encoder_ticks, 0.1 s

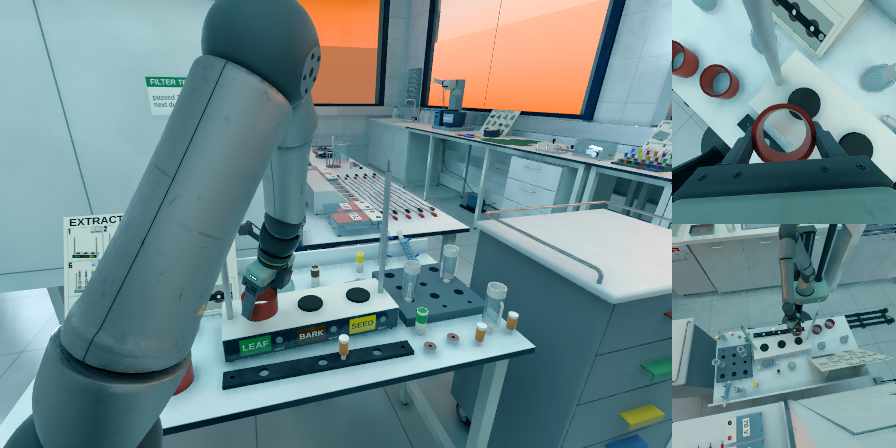R joints 71 27 46 124 1 33 -79, 438 -158 142, 23 26 -94, 75 -66 0, 76. Torso joints 466. Base. Camera -201 -156 569, 90 -25 -36, -26 -97 1
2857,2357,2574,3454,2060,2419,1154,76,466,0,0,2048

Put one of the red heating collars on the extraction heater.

2756,2378,2506,3417,2049,2378,1271,66,466,0,0,2048
